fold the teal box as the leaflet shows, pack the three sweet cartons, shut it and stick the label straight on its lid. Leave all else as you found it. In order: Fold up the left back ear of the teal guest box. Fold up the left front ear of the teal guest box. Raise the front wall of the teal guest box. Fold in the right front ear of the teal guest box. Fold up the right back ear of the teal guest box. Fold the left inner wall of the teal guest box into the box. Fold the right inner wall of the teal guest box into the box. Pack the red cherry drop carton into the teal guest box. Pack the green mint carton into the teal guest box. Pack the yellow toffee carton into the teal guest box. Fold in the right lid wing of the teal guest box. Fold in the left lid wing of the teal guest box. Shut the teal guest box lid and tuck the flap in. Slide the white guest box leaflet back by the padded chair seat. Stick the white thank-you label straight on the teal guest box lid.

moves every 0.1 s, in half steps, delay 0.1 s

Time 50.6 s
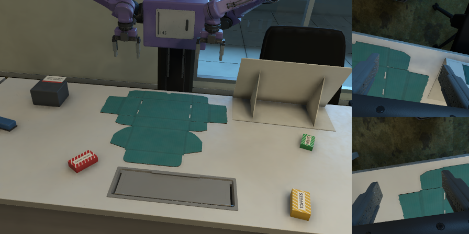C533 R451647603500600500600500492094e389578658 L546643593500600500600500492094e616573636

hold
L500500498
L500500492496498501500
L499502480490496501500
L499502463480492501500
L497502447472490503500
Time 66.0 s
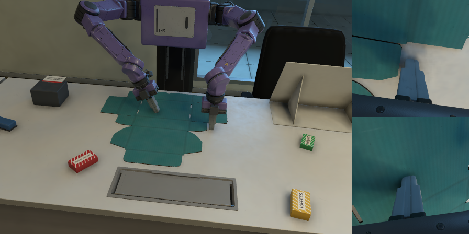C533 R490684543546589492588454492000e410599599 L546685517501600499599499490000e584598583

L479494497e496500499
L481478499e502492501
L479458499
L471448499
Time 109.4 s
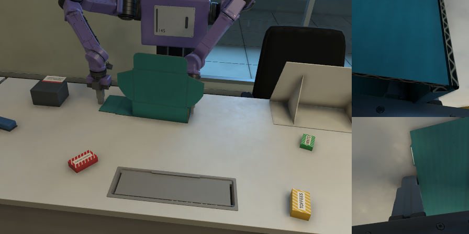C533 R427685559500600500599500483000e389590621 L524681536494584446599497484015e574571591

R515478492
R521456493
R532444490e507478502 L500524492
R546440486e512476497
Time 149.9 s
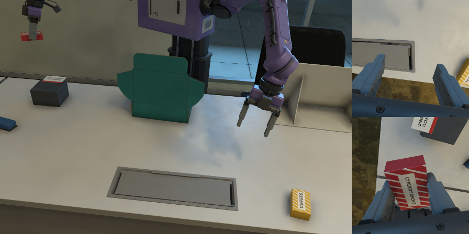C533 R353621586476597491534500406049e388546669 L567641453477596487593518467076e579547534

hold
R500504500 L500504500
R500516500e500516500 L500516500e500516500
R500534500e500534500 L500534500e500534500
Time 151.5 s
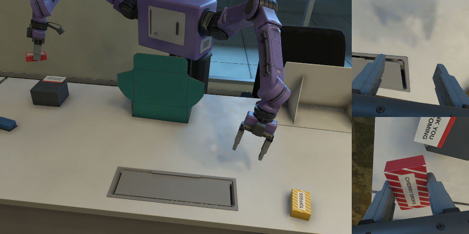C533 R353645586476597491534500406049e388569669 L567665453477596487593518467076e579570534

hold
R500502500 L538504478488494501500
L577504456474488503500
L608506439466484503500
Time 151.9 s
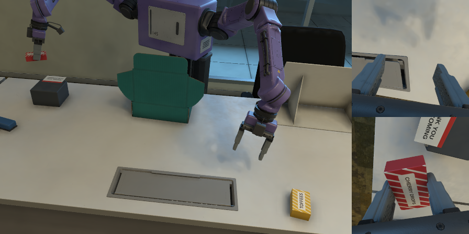C533 R353645586476597491534500406049e388569669 L568665453477596485593518468076e579571534

L616506436461484502500
L616506436460490498500
L613504434457494494503
L613502434457500492500
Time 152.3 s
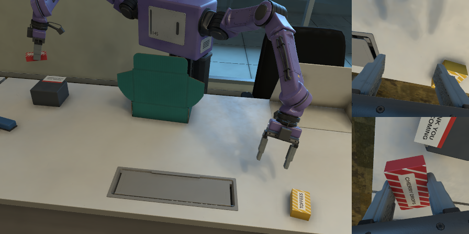C533 R353645586476597491534500406049e388569669 L587666442478590463595512472076e590577535

L608502439458500490500
L580502459471500493500
L542502479484500496500
hold
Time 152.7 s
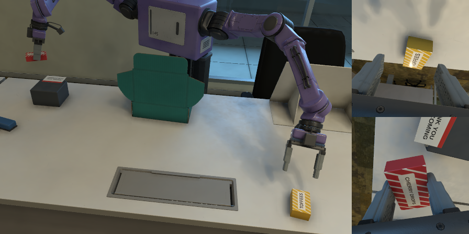C533 R353645586476597491534500406049e388569669 L605666431481580443596502471079e598588537

hold
hold
hold
hold
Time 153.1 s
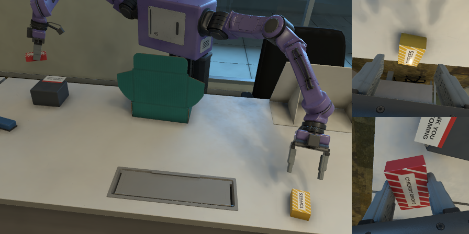C533 R353645586476597491534500406049e388569669 L607666430482579441596500471079e599589537

L494520483490500502497
R500500500 L489538464481500505500
L488554453475500506500
L492554451477500506497
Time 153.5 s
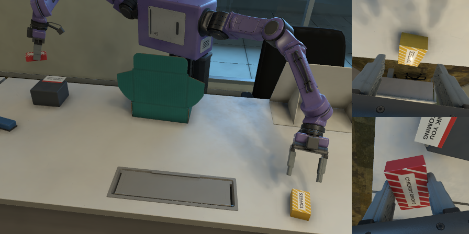C533 R353645586476597491534500406049e388569669 L606669428481576438595500470076e599593536

L493550454483500504500
L490542459488500503497
L491530473
L495518487496500501497
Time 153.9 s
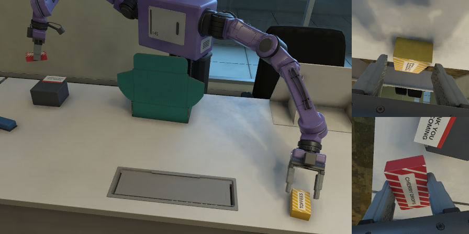C533 R353645586476597491534500406049e388569669 L604679419478567430595500470070e592610531

L499506496
L500500500500500500497
hold
L500500500500500500497
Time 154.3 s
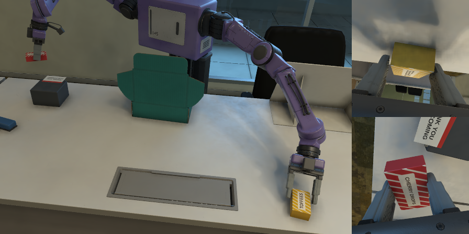C533 R353645586476597491534500406049e388569669 L603680418478567429595500470064e591611530

L500500500
L500500500500498500497
hold
L500500502500500500497
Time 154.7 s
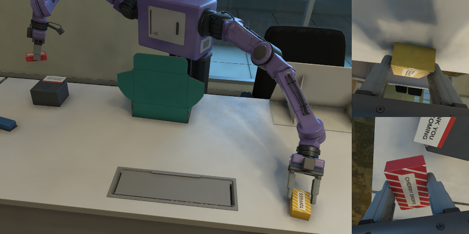C533 R353645586476597491534500406049e388569669 L603680418478567429596500471058e591611530

hold
L500500500500500500497
hold
L500502500500500500497
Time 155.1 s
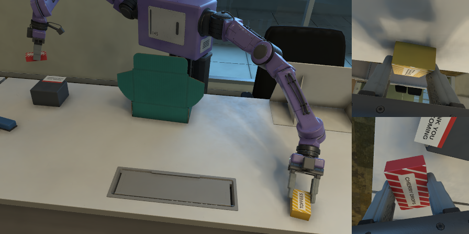C533 R353645586476597491534500406049e388569669 L603680418478567429596500471052e591611531

hold
hold
hold
R523500486500490500500 L497476513512502497500
R544502470500480500500 L492450527521502493500
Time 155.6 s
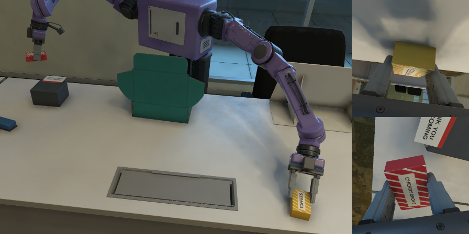C533 R353645586476597491534500406049e388569669 L603680418478567429596500471052e591611531

R560504460500472500500 L483428537525502492500
R563504457500470500500e500496477 L468428545525502492500
R563502457500470500500 L439438551519502493500
R563504457500470500500 L413448555515504494500
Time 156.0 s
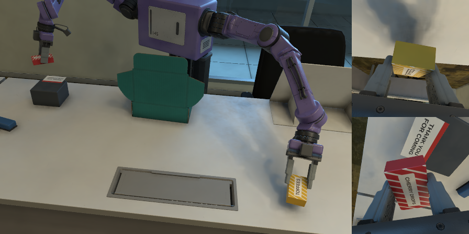C533 R363645579477597488549500413049e389568665 L599669424481577440595500469051e594595533

R563504457500470498500 L395454558512504497500
R563504457500470498500 L391456559510504498500
R563502457498470499500e503496470 L387456560510506498500
R563504457500470500500e502498468 L387458560509506496500
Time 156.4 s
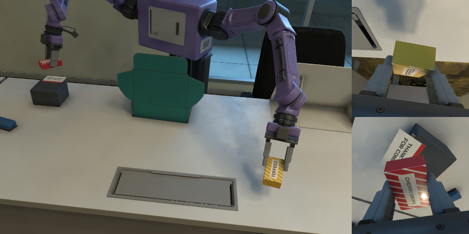C533 R374646571480597484564500423049e389566660 L581661434481582445594499467051e591576537

R564504459500470500500e502500467 L385458558509506496500
R563504457500470500500 L385458558507506496500
R563504457498470500500 L385458558508506498500
R563502457498470499500 L385458558510506498500
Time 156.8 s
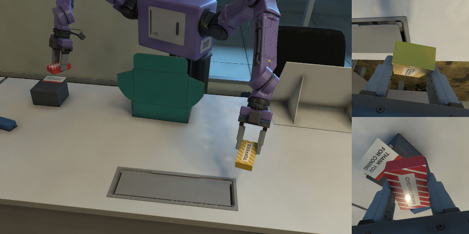C533 R386647563483597481577501436049e390566654 L561654445482585450593499464051e580561540

R566502459500470498500 L385458558510506498500
R560502462500472498500e507502461 L383458559510506498500
R543502473500482500500e503504472 L383458559508506498500
Re499504488 L383458559508506498500
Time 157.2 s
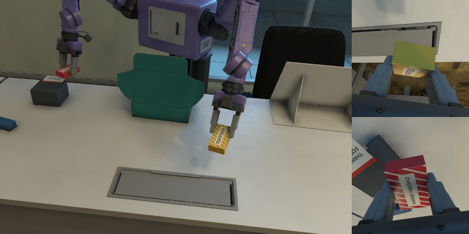C533 R397648556487597478587500451049e392565646 L541647455482587455592499461051e567551546

L383458559510506498500e418464542
R500500502 L385458558510506498500
L384458556510506498500
L392462554508506498500
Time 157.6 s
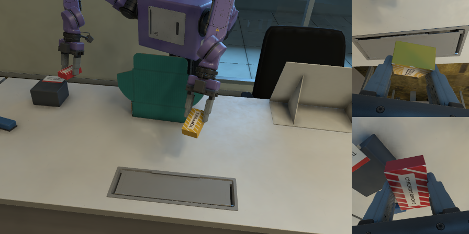C533 R398648555487597478588500452049e392565645 L521639465482590460591499458051e553544553

L425474538
L464486520
hold
hold
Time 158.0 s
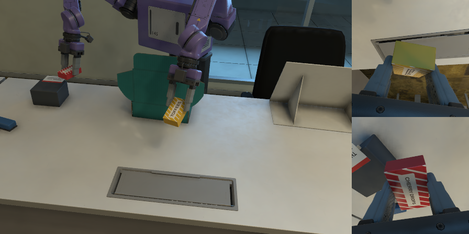C533 R398648555488597477588500452049e392565645 L509635472482591463590500456051e544541559

hold
hold
hold
R498500500
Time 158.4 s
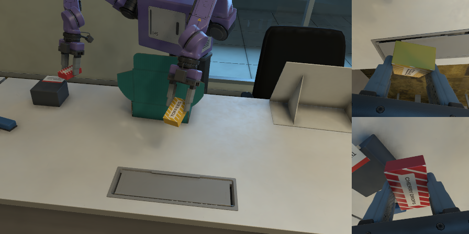C533 R398648555488597477588500452049e392565645 L509635471482591463590500456051e544541559

L500498500
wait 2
B496500504
B486500514
B472499530
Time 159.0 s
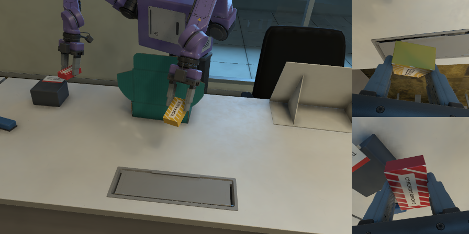C533 R398648555488597477588500452049e392565645 L509635471482591463590500456051e545541559

R507494504 L508494506500500500500 B457498545
L512494507 B447497555
R507494504498498500500 B440497559
B439497561
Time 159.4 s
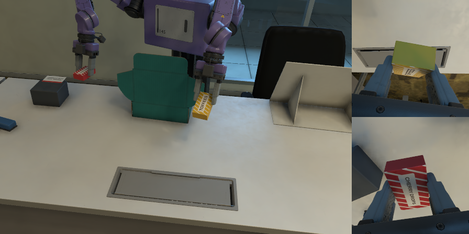C533 R421648556491597476594500465049e403565645 L543635489487591461595500469051e568541585

B442497558
R498500499500500500500 B450497552
B461498539
R497502497 B475499524
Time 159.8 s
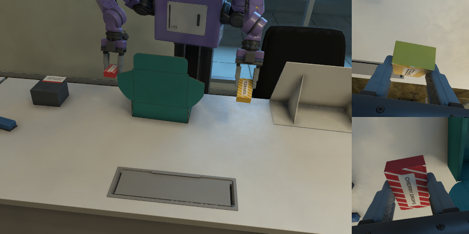C533 R445648563495596474598500480049e412565647 L575635515493591460599500483051e583541608

L495502495
R491506498 L490502494
hold
hold
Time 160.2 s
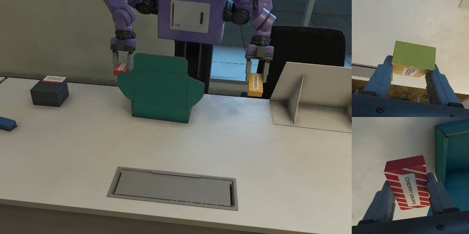C533 R450648565496597474599500484049e415565648 L582635522495591460599500487051e587541617

hold
hold
hold
hold
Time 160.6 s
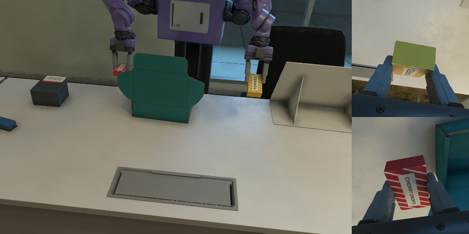C533 R451648565496597474599500484049e415565648 L583635523495591460599500487051e587541617

R532510481 L489508505500502502500
R566516467 L481516513501506504500
R592522454e563498424 L474522519501508506500
R596524449e568504425 L471524518503510505500
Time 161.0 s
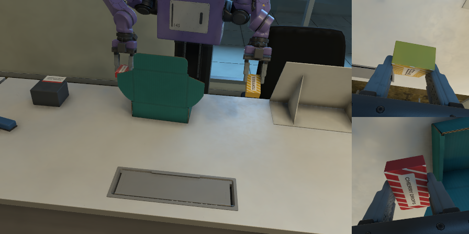C533 R455649563496597475599500484049e418565644 L581636524494591460599501486051e587541617

R594526449e571510428 L470524518503510505500
R593526452e573514432 L468524519503508505500
R584532458e567520440 L470524518502508508500
R572540465e557526448 L472524520502508508500
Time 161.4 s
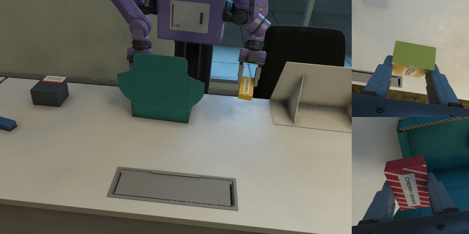C533 R471654554496597475599500484049e431566631 L576641527488592462598504481051e589542616

R544556478e539532459 L470524518502510508500
R520570489e523534469 L470522518503510505500
R503580497e512536474 L468522520503508505500
R500582500e511536477 L468522520503508505500
